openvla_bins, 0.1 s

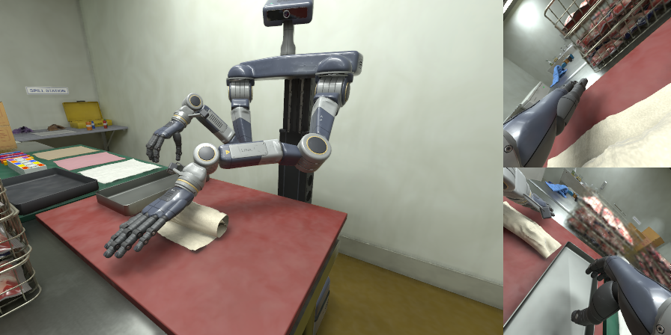R -303 -34 811, -10 98 17, -56 8 -82, 76, tips 15 1 124, 21 92 125, 4 92 125, -13 92 121, -28 94 107. L -218 180 517, -11 99 6, 57 1 82, 29, tips 56 -104 74, 27 -143 97, 4 -153 102, -18 -144 98, -40 -123 85. Base. Camera 1206, 0 -95 -31

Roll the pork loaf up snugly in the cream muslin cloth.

128 128 128 128 128 128 200 128 128 128 128 128 128 128 128 128 128 128 128 128 128 128 131 124 132 128 128 128 77 128 128 128 128 128 128 128 128 128 128 128 128 128 128 128 128 128 128
